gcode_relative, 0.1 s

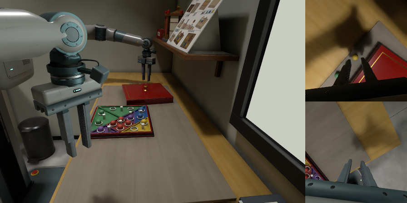R 470 -439 969, 0 0 -100, -64 -76 0, 31. L 713 469 875, 0 0 -100, 77 -64 0, 36. Base. Camera 598 -800 1247, 12 91 -40, 99 -12 4

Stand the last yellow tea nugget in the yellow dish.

G4 P0
